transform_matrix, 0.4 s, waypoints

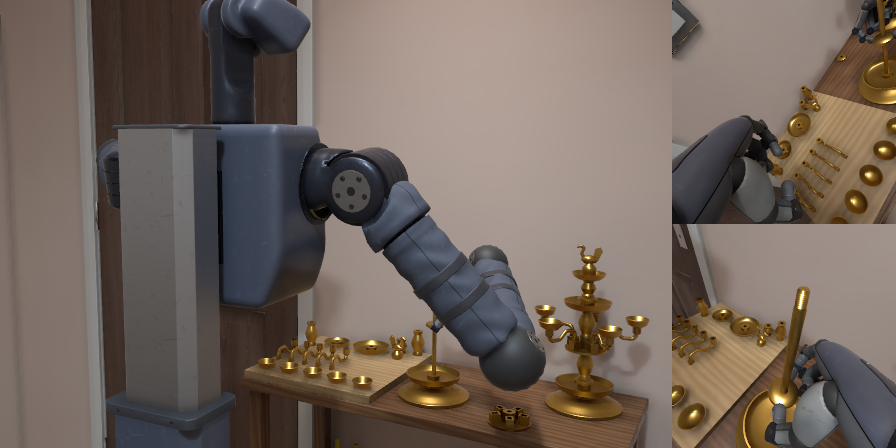R 474 -200 146, -9 50 -86, 98 20 1, 18, tips 18 24 107, 17 69 108, 6 45 63, -10 43 56, -22 42 51. L 460 120 243, 0 0 -100, -86 50 0, 19, tips 17 -23 106, 17 -70 107, 6 -43 74, -10 -40 66, -21 -39 60. Base. Camera -876 -654 529, 89 45 -12, 45 -89 0
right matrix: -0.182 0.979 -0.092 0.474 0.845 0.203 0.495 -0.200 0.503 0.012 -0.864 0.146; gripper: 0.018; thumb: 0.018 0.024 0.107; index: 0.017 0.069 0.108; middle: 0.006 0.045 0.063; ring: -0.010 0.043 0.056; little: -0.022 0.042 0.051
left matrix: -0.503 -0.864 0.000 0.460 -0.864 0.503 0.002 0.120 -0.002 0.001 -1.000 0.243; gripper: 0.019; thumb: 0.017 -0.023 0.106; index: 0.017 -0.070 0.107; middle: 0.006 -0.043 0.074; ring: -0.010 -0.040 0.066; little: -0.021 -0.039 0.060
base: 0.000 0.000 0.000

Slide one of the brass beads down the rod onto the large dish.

right matrix: -0.181 0.980 -0.089 0.474 0.846 0.201 0.494 -0.200 0.502 0.014 -0.865 0.065; gripper: 0.003; thumb: 0.017 0.030 0.104; index: 0.018 0.060 0.105; middle: 0.006 0.045 0.062; ring: -0.011 0.042 0.056; little: -0.021 0.041 0.051
left matrix: -0.503 -0.865 0.000 0.461 -0.865 0.503 0.002 0.120 -0.002 0.002 -1.000 0.243; gripper: 0.018; index: 0.017 -0.070 0.108
